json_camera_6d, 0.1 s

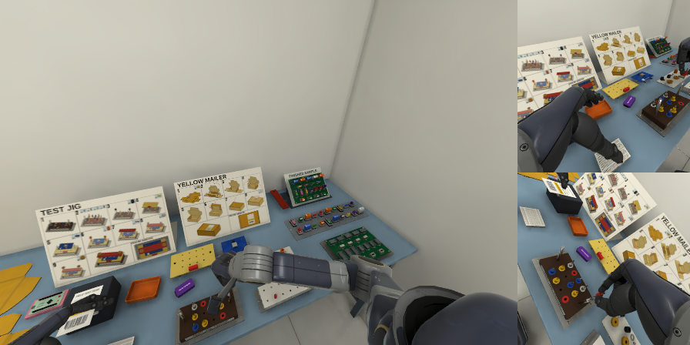R -101 342 529, 0 85 52, -78 -33 53, 0, tips 15 35 124, 16 55 126, 7 44 65, -10 42 58, -22 41 52. L -416 397 435, 53 60 60, 6 68 -73, 96, tips 15 12 123, 21 -106 124, 4 -106 125, -13 -107 122, -28 -104 102. Base. Camera 715, 0 -85 -53
{"right": {"position": [-0.101, 0.342, 0.529], "rotation": [-0.622, 0.410, -0.667, -0.783, -0.325, 0.530], "gripper": 0.000, "thumb": [0.015, 0.035, 0.124], "index": [0.016, 0.055, 0.126], "middle": [0.007, 0.044, 0.065], "ring": [-0.010, 0.042, 0.058], "little": [-0.022, 0.041, 0.052]}, "left": {"position": [-0.416, 0.397, 0.435], "rotation": [0.848, -0.422, -0.322, 0.058, 0.676, -0.734], "gripper": 0.096, "thumb": [0.015, 0.012, 0.123], "index": [0.021, -0.106, 0.124], "middle": [0.004, -0.106, 0.125], "ring": [-0.013, -0.107, 0.122], "little": [-0.028, -0.104, 0.102]}, "base": [0.000, 0.000, 0.000]}

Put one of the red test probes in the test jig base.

{"right": {"position": [-0.150, 0.351, 0.530], "rotation": [-0.676, 0.383, -0.630, -0.737, -0.354, 0.576], "gripper": 0.000, "thumb": [0.016, 0.042, 0.122], "index": [0.017, 0.048, 0.123], "middle": [0.007, 0.044, 0.066], "ring": [-0.010, 0.042, 0.058], "little": [-0.021, 0.041, 0.053]}, "left": {"position": [-0.416, 0.398, 0.435], "rotation": [0.847, -0.422, -0.322, 0.058, 0.677, -0.734], "gripper": 0.096, "thumb": [0.015, 0.012, 0.123], "index": [0.021, -0.106, 0.124], "middle": [0.004, -0.106, 0.125], "ring": [-0.013, -0.107, 0.122], "little": [-0.028, -0.104, 0.102]}, "base": [0.000, 0.000, 0.000]}
